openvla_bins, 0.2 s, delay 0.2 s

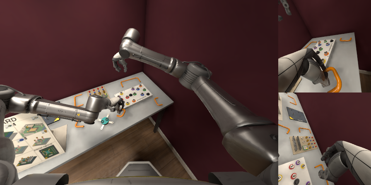R -118 -156 643, 11 59 80, -89 -29 34, 29, tips 15 28 134, 26 73 136, 7 73 135, -11 44 71. L -125 125 670, 22 71 67, -34 70 -63, 0, tips 18 -41 122, 19 -63 123, 7 -49 68, -11 -47 60. Base. Camera 1457, 0 -68 -73

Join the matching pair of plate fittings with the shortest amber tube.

128 128 128 128 128 128 72 128 128 128 128 128 128 128 128 128 128 128 128 129 110 118 121 149 113 0 128 128 128 128 128 128 128 128 128 128 128 128 128 128 128
